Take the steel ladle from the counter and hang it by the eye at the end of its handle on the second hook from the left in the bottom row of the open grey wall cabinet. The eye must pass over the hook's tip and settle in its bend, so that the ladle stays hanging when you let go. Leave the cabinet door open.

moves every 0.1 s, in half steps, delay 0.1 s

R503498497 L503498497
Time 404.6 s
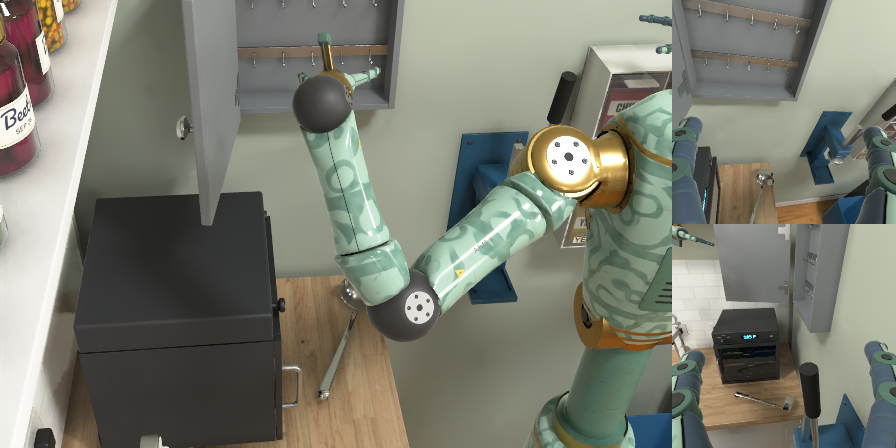C539 R633638544400507501501492600083t500451596i500549597e689687511 L506628485512529595599485493083t500550596i500451597e527665415

L503500497
Re500502504 L503504497e505498491
R503498497e499504509 L503512497e507500486
Re501506513 L503518497e507506486
Re502506514 L503522497e506512489
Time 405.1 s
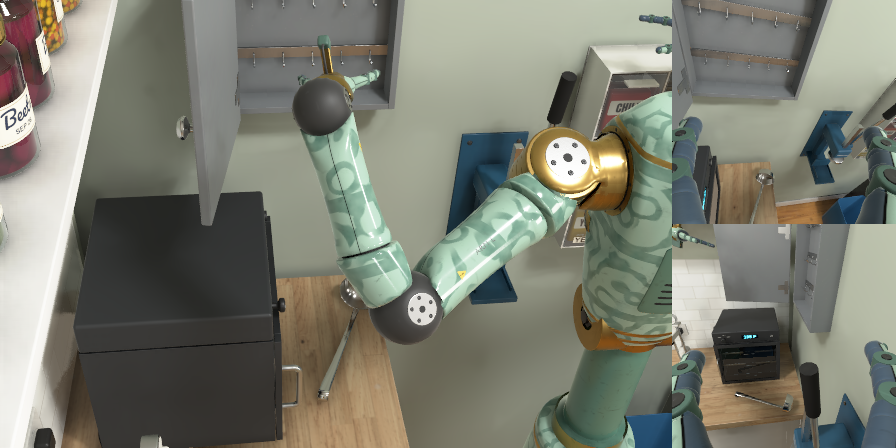C539 R633638544400507501501492600083t500451596i500549597e689687512 L506630485512529595599485493083t500550596i500451597e528665413

R503496497e500508517 L503526497e504518490
Re499510520 L503530497e505524491
Re500510522 L503534497e505528491
Re500510522 L503538497e505532491
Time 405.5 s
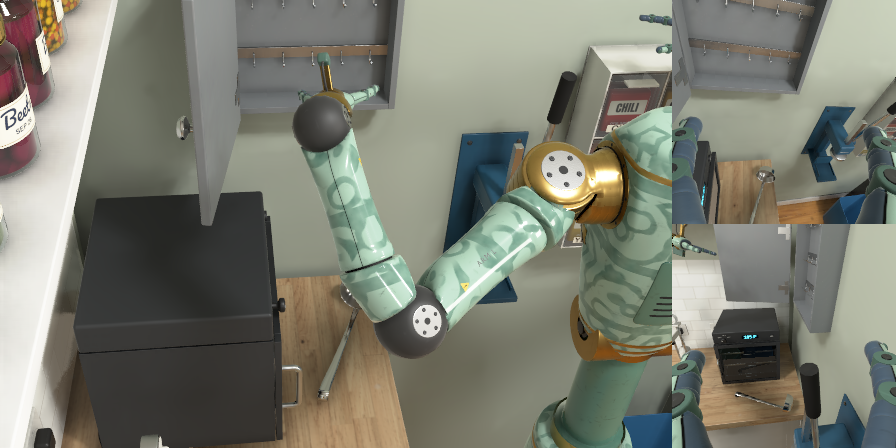C539 R633638544400507501501492600083t500450596i500549597e689690517 L506637485511529595599485493083t500550596i500451597e529670410

Re498510522 L503540497e506534493
Re497510520 L503540497e504534494
Re497508520 L503540497e504534494
Re497508519 L503540497e502534495
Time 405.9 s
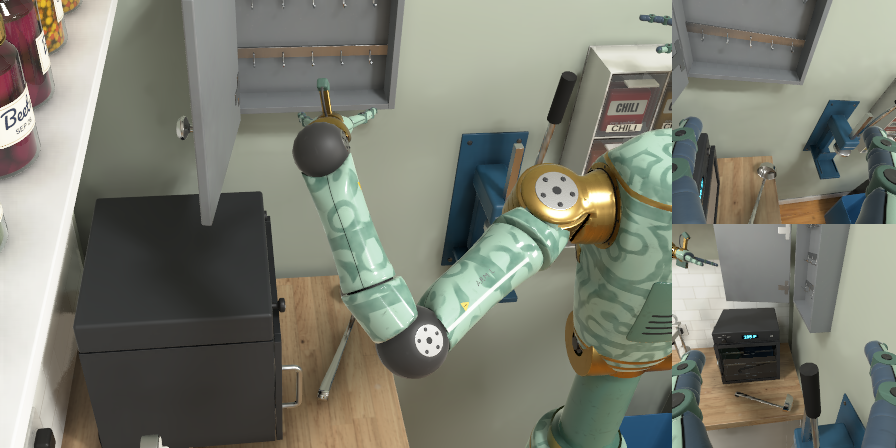C539 R633637544400507501501492600083t500450596i500549597e689691520 L506645485511529595599485493083t500550596i500451597e530675409

Re497508519 L501538497e503534497
Re497508514 L501534497e503530497
R503500497e498506512 L503528497e503526497
Re497506510 L503524497e503522497
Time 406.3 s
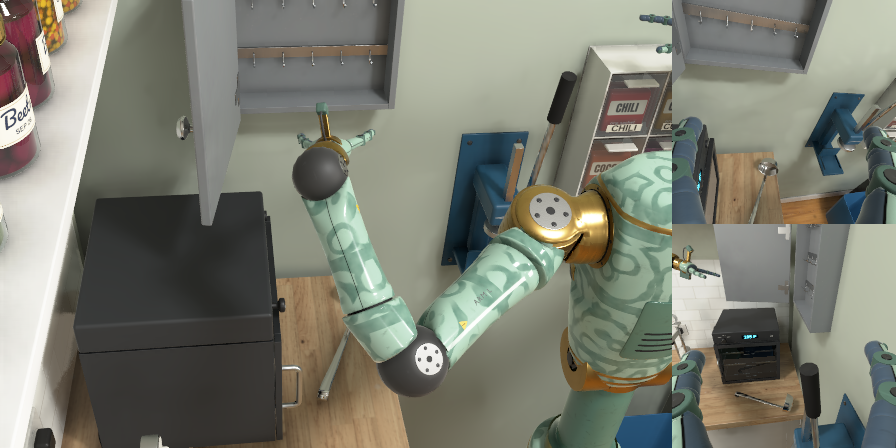C539 R633637544400507501501492600083t500450596i500549597e688693524 L506653485511529595599485493083t500550596i500451597e531683408

Re497504508 L503520497e503518497
Re498504505 L503514497e503510497
L503508497
hold
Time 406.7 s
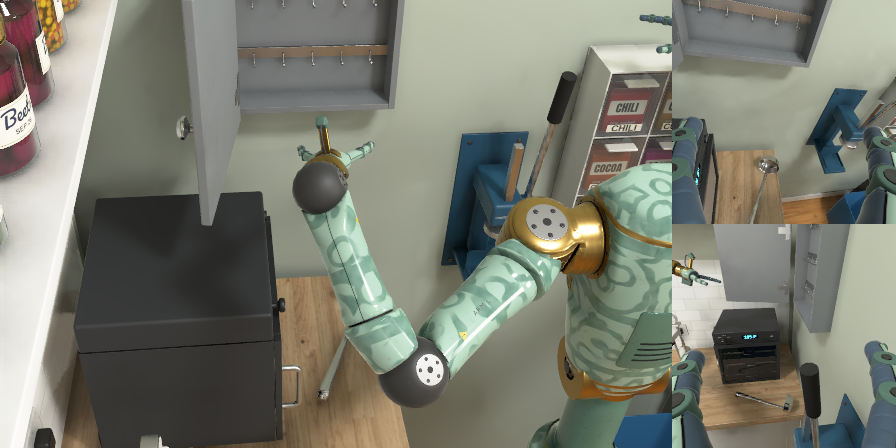C539 R633638544400507501501492600083t500450596i500549597e688693526 L506658485512529595599485493083t500550596i500451597e531687407

hold
hold
L510516513496502501500
L517536532492504501500
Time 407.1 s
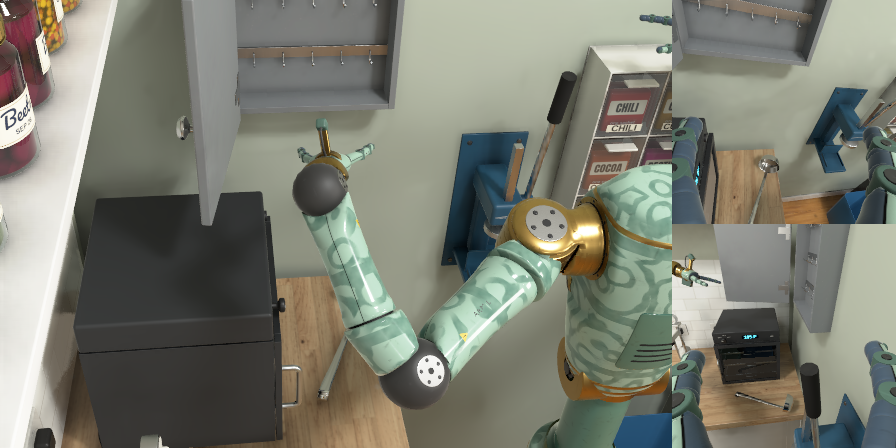C539 R633637544400507501501492600083t500450596i500549597e688693526 L506660486512530595599485492083t500550596i500451597e531687407

R502500499 L525556552488506503500
L533572566484508502500
L537586576482508503500
L539592581480508504500
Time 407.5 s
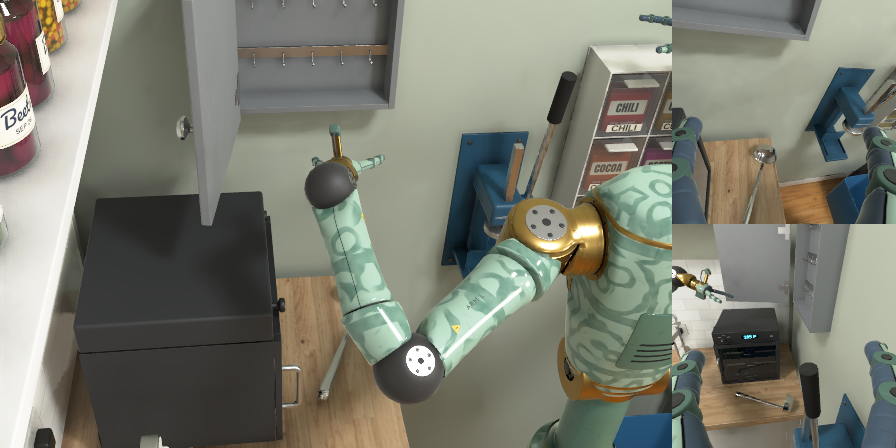C539 R633638545400507501501492600083t500450596i500549597e688693526 L512672498516539591598486489083t500550596i500451597e530686409

L542592582479510502500
L542592582479510502500
R503500497 L539596581480510504500
L536598578480510504500
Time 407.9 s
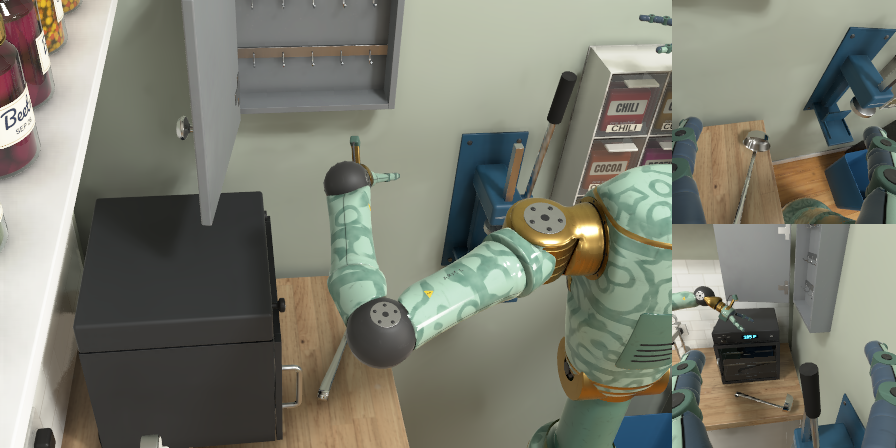C539 R633638545400507501501492600083t500450596i500549597e688694526 L521696519522555581598486484083t500550596i500451597e518678421

L530602574480508504500e452486595
L523608568480508504500e460496604
L515614559480510504500e470502603
L507620549478510505500
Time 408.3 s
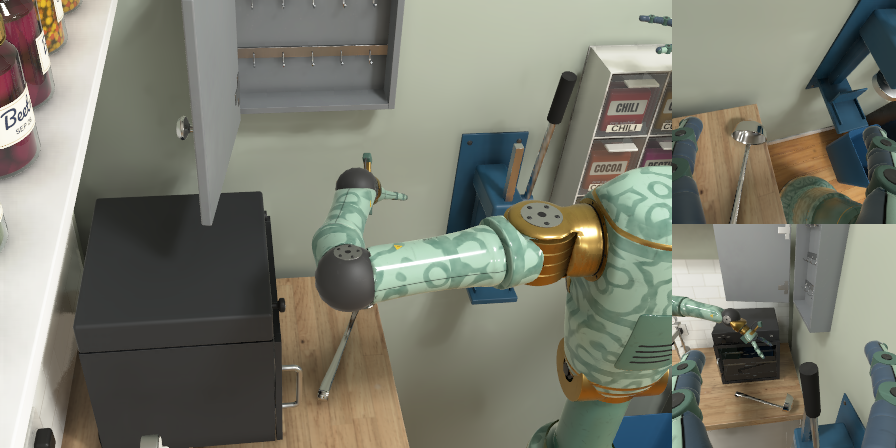C539 R633638545400507501501492600083t500450596i500549597e688694526 L526720534525567570597485479083t500550596i500451597e510676442

L497624536480508504500
L488626524480508504500
L481626516480508504500
L477624513482508503500e511540591
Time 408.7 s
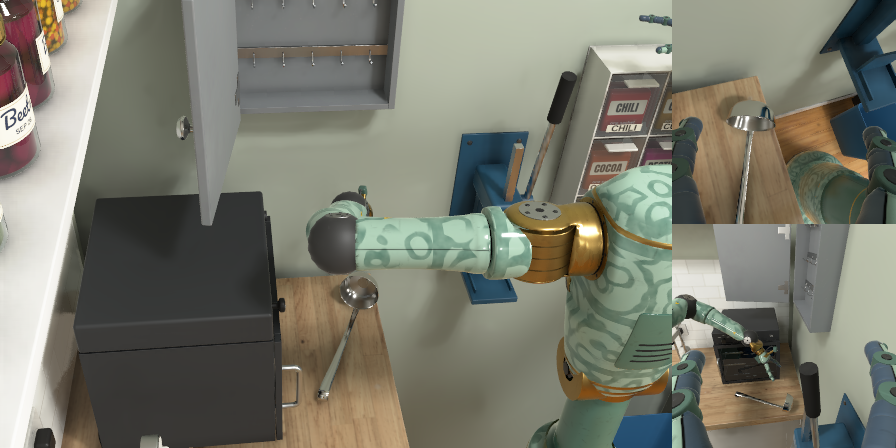C539 R633638545400507501501492600083t500450596i500549597e688694526 L525744540527576558596485475083t500550596i500451597e508679457

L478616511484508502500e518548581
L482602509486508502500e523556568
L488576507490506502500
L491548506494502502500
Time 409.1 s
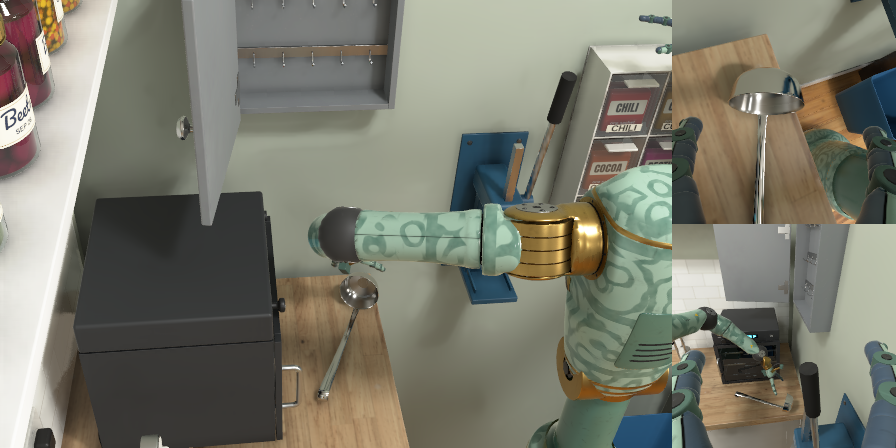C539 R633638545400507501501492600083t500450596i500549597e688694526 L520770543530583547594483471083t500550596i500451597e513691476

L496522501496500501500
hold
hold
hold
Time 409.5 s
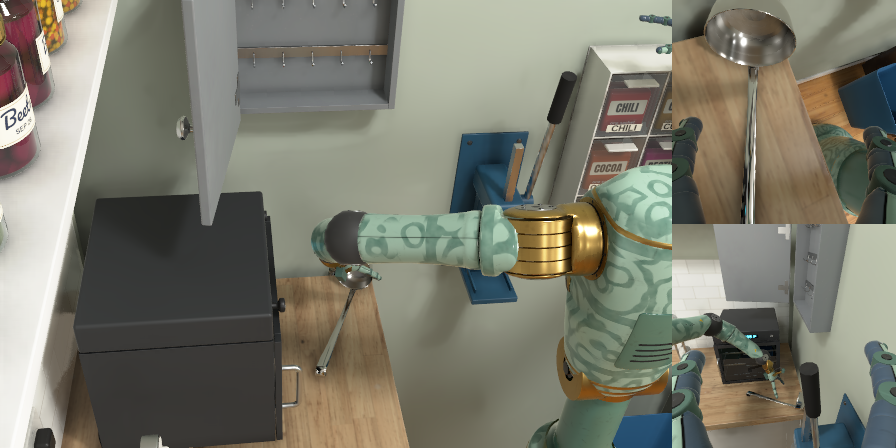C539 R633638544400507501501492600083t500450596i500549597e688694526 L519773543529584545594483472083t500550596i500451597e514694478

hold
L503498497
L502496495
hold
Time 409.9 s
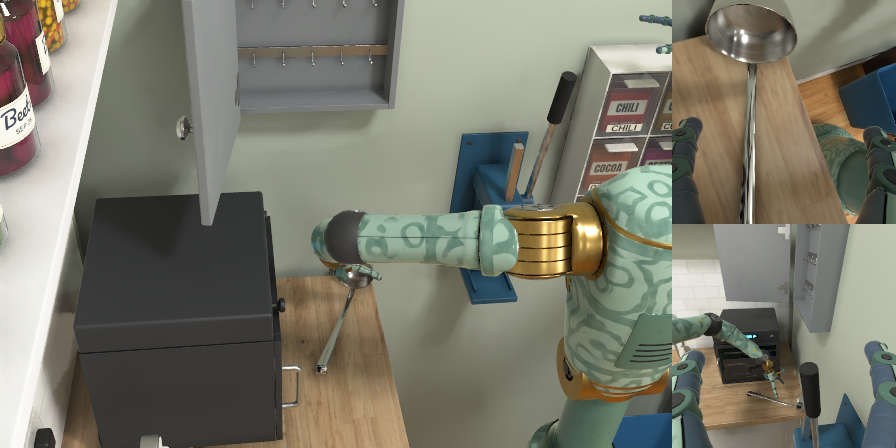C539 R633638545400507501501492600083t500450596i500549597e688694526 L519773543529584545594483472083t500550596i500451597e514694478

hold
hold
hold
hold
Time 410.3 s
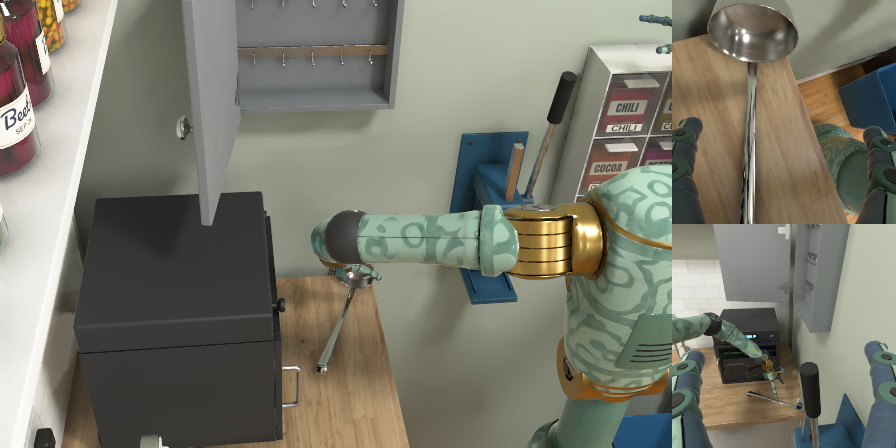C539 R633638544400507501501492600083t500450596i500549597e688694526 L519773543529584545594483472083t500550596i500451597e514693477

hold
L506506515504500511500
L512516534509500522500
L515524552511500532500
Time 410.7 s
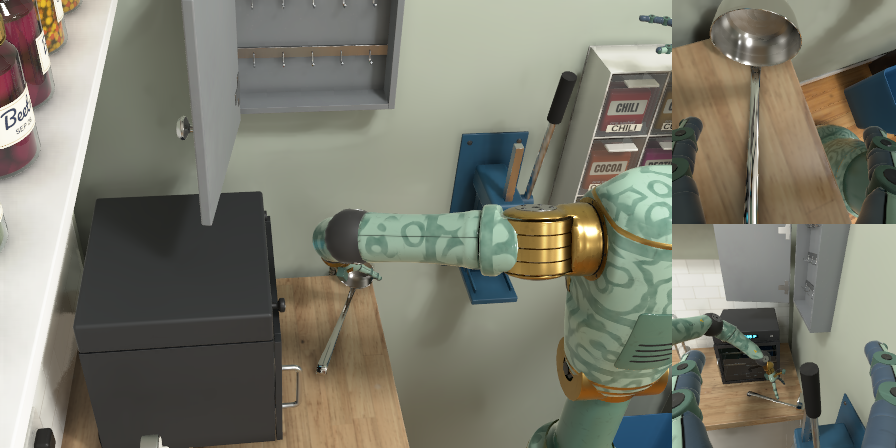C539 R632638544400507501501492600083t500450596i500549597e688694526 L520774545524585547595488471083t500550596i500451597e514694479

L518530560512498536500
L515530559513498533500
L510528552511500528500
L508528540507500519500
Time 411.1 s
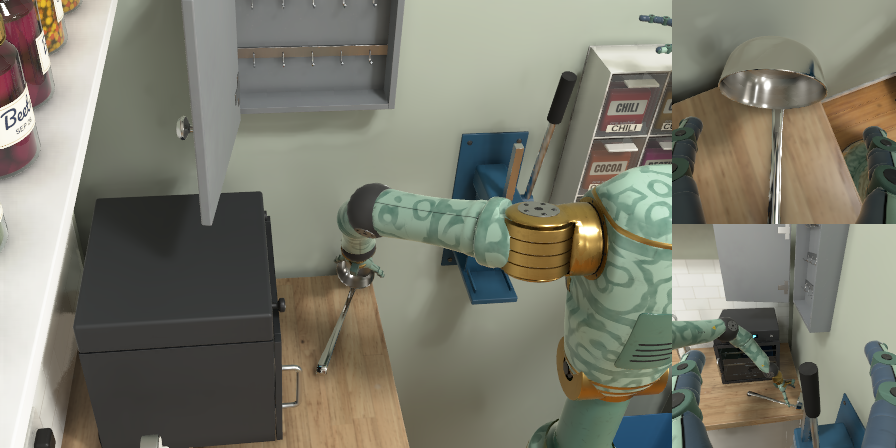C539 R633638545400507501501492600083t500450596i500549597e688694526 L523782560502583556595516472083t500550596i500451597e526694499

L506528530504500509500
L505528522501500504500
L500526515
L499524513501500502500
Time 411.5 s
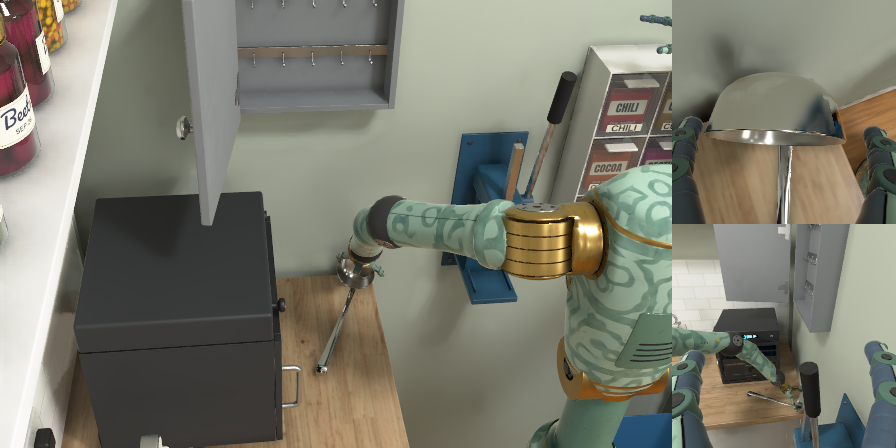C539 R633638544400507501501492600083t500450596i500549597e688694526 L523788566499582557594521472083t500550596i500451597e531703500

L498522512
L501512504
L503502497
hold
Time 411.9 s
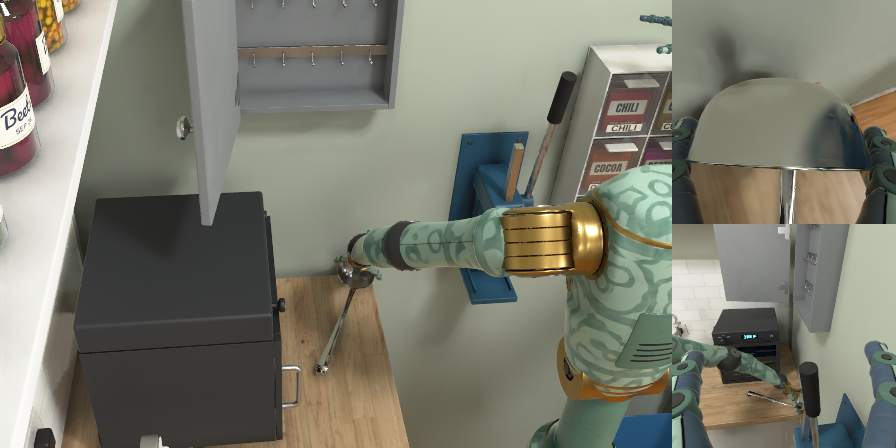C539 R633638545400507501501492600083t500450596i500549597e688694526 L523792568498582557594521472083t500550596i500449596e539714498

Li500503501
Lt500496500
Lt500495500i500502501
Lt500495500
Lt500496500
Lt500496500
hold
Lt500498500
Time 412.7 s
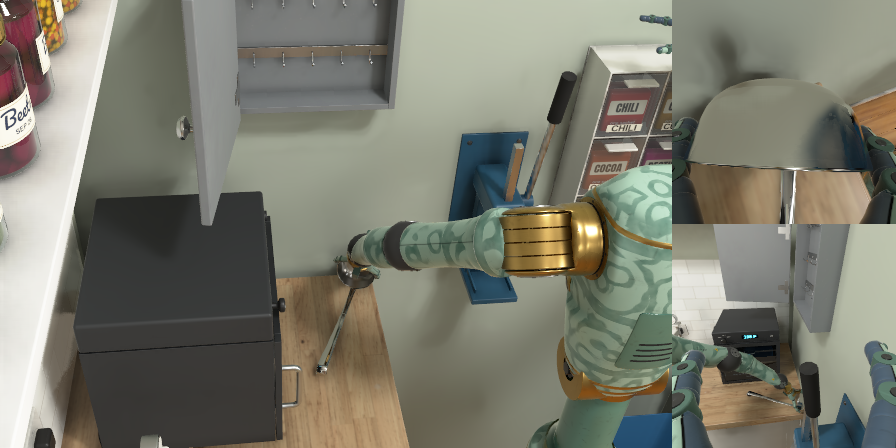C539 R633638545400507501501492600083t500450596i500549597e688694526 L523792568498582557594521472082t500542596i500449596e539714498

Li500503501
Lt500498501i500510503
Lt500493502i500518505
Lt500489502i500521505
Lt500488501i500517504
Lt500488501
Lt500490501
hold
L502498495500498500500
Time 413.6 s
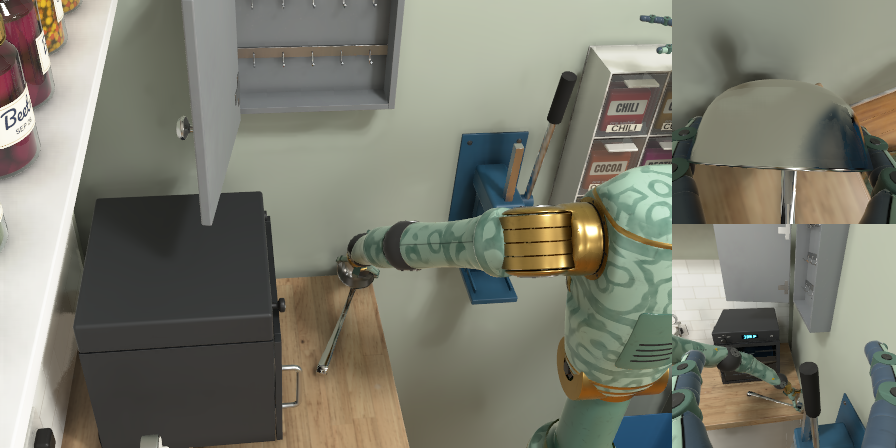C539 R633638545400507501501492600083t500450596i500549597e688694526 L523792568498582557594522472075t500540597i500455598e539714498

L494496490500490500500t500489501i500514503
L487496484501482502500
L485498480499480503500
L487498477500480500500
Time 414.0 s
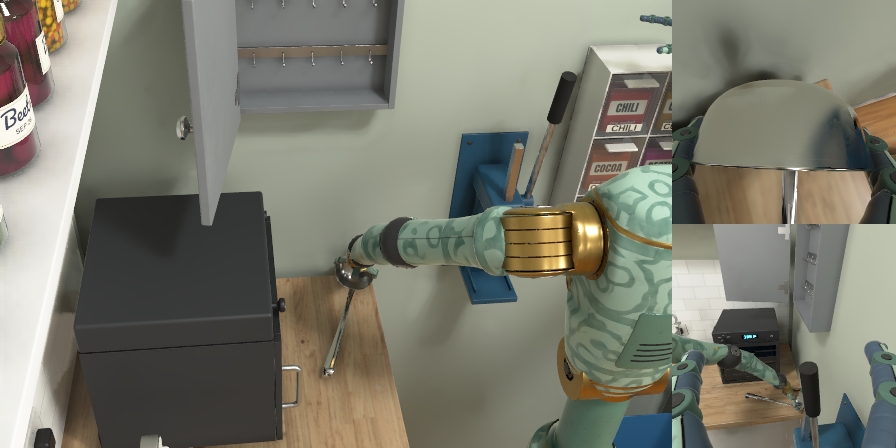C539 R633638545400507501501492600083t500450596i500549597e688694526 L521792567494582557595522479074t500540597i500456598e537712499

L485498478500480500500e510468530
L479496480501482504500e511478522
L479496480500482506500e503490507
L484498481500482504500e497496499
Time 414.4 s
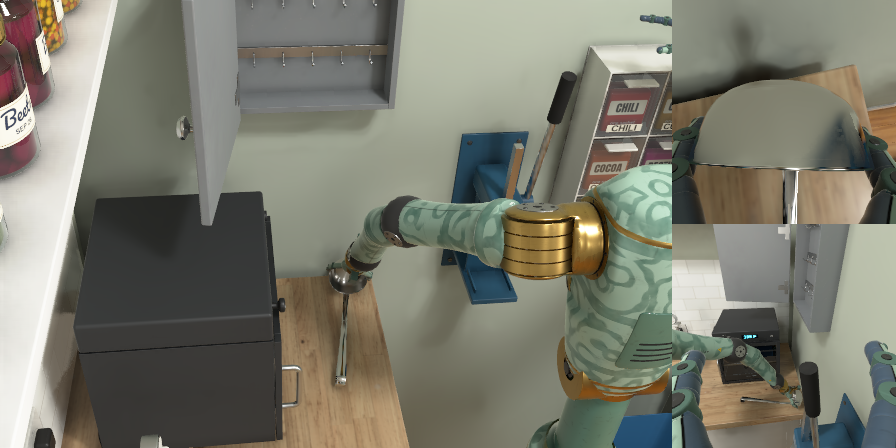C539 R633638545400507501501492600083t500450596i500549597e688694526 L517791563485581556597523492074t500540597i500456598e537706504

L484498483499482503500e497500497
L485500484499484503500e501502497
L484500483499484503500e502504499
L490500485500488500500e503502501
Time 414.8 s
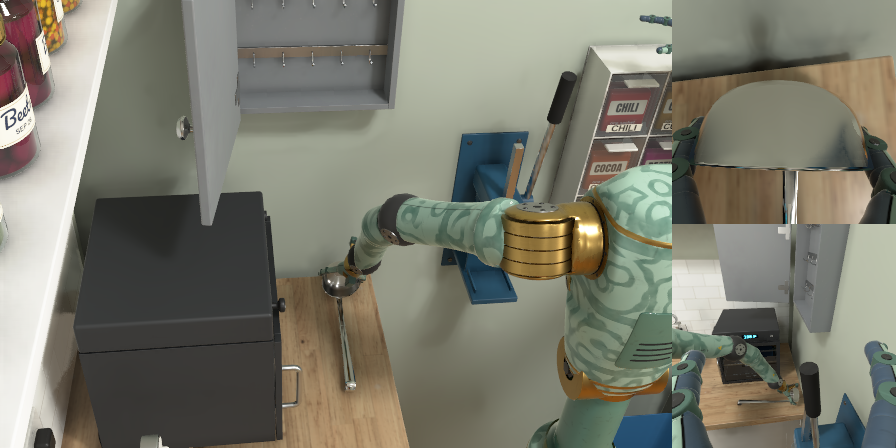C539 R633638544400507501501492600083t500450596i500549597e688694526 L513792561476581553597526504074t500540597i500456598e536705503

Le503504501
hold
hold
Lt500490501i500510503
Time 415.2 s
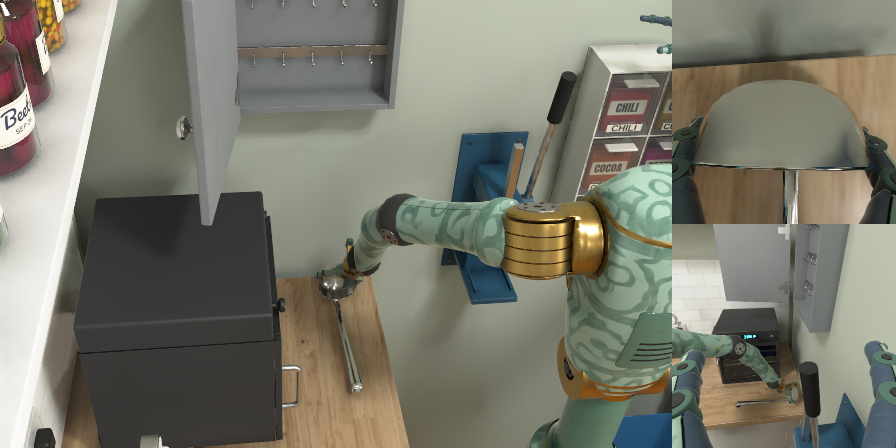C539 R633638545400507501501492600083t500450596i500549597e688694526 L512792559473581552596526510076t500541597i500454598e536704503

Lt500496501i500505502
Lt500501500i500499500
Lt500503500i500499500
Lt500504500
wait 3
Lt500499501i500502502
hold
Li500504502
Lt500498501
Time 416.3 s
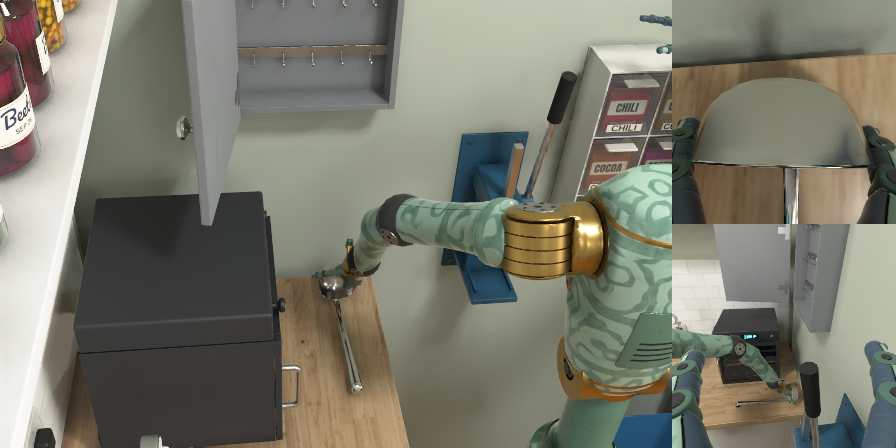C539 R633638544400507501501492600083t500450596i500549597e688694526 L512792559473581552596526509083t500547597i500450597e536704503

Li500507503
Lt500497501i500507503
Li500508503
L504488490t500497501i500509503
L510472481t500497501i500509503
L513458473t500497500i500508502
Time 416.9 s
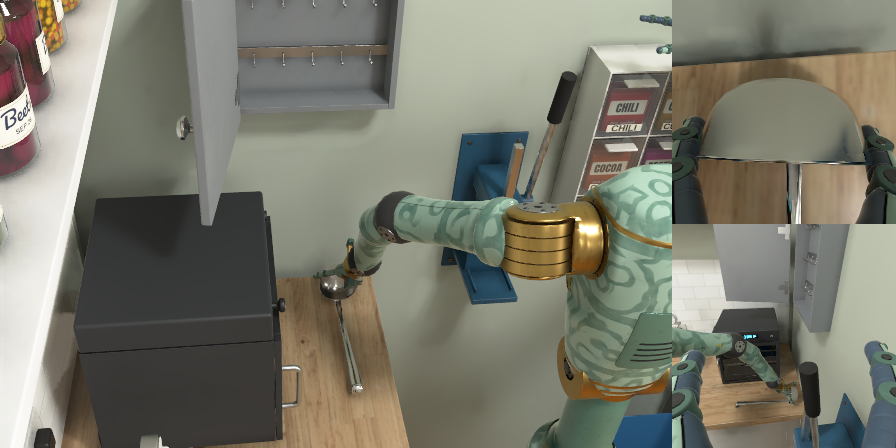C539 R633638545400507501501492600083t500450596i500549597e688694526 L512789557473581552596526509079t500545598i500456599e533700502

L517452467i500503501
L516456470t500504499i500496498
L514464477t500506499i500493498
L509478485i500493498
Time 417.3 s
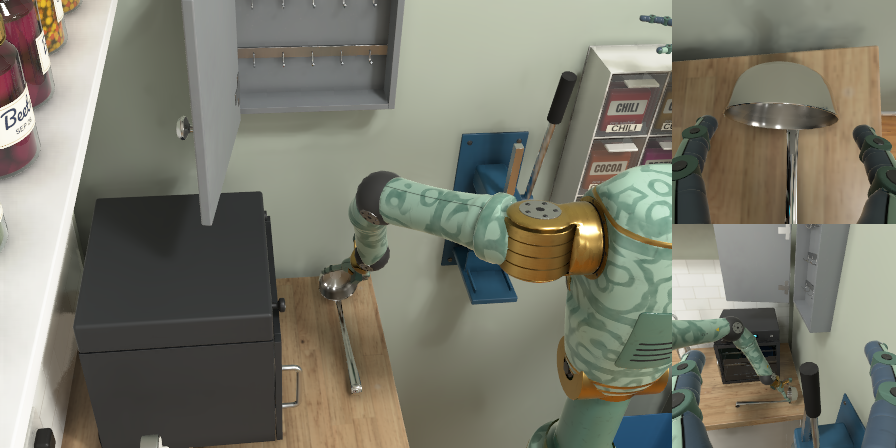C539 R633638544400507501501492600083t500450596i500549597e688694526 L515781552473581552596526509078t500546597i500457599e526691500

hold
Li500498499
L501498497
L500498496t500499500i500502500
L500496483500500496500t500490500i500512500
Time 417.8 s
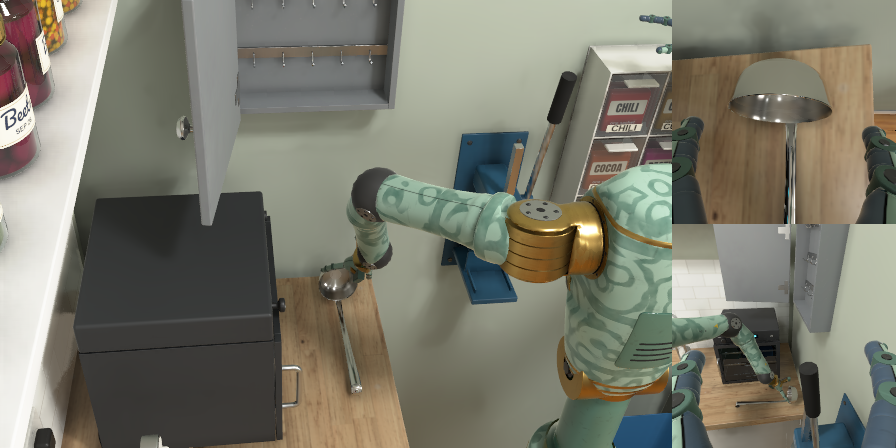C539 R633638545400507501501492600083t500450596i500549597e688694526 L516780551473581552596526509083t500549597i500452597e524689499

L501494465499498487500t500488500
L501492454499498481500t500489499i500509499
L502492452498498479500t500492499i500509499
L502492452498498479500t500494500i500510500
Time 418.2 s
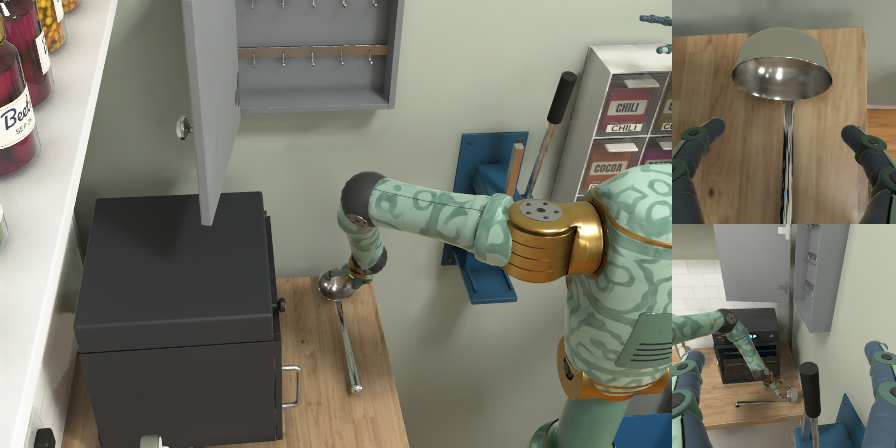C539 R633638544400507501501492600083t500450596i500549597e688694526 L516779544481584551598516510062t500536596i500464597e520687493

L503492449498498479500t500495500i500511500
L503494449498500479500t500495500i500510500
L503498449498500479500t500494500i500505500
L501500450498498479500t500493500i500504500
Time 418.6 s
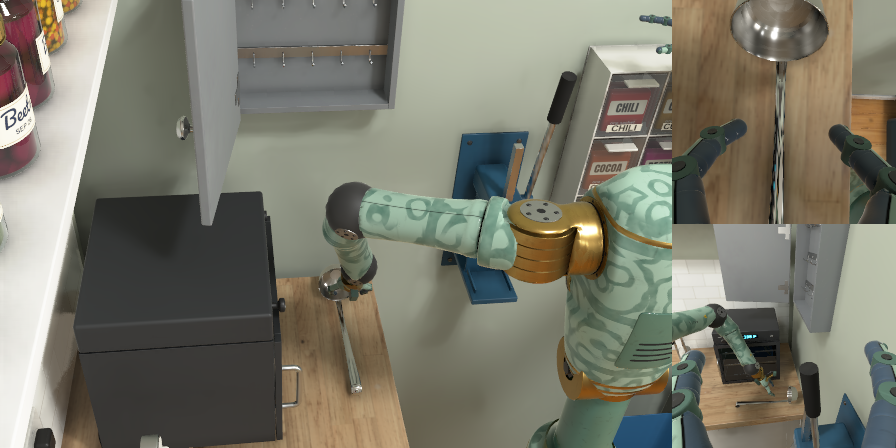C539 R633638544400507501501492600083t500450596i500549597e688694526 L516778532496587549599499511041t500528596i500476597e513685481

L501502450499498481500t500501500i500504499
L501506450499498481500t500488497i500523492
L503508449499498481500t500496499i500505499
L504508451500500483500t500497500i500495501
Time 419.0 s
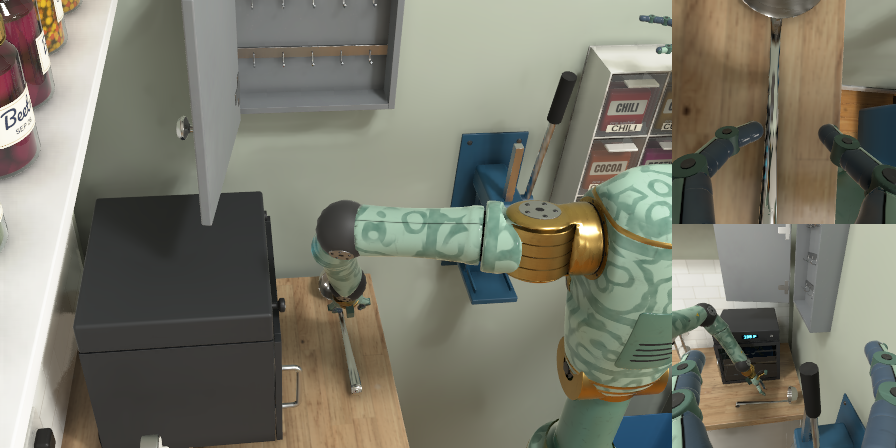C539 R633638544400507501501492600083t500450596i500549597e688694526 L516779523506588548598486513022t500521595i500489594e511686473

L502510452500500483500
L501510450500498483500t500501501
L501510450498498484500
L501510450498500484500e501514461
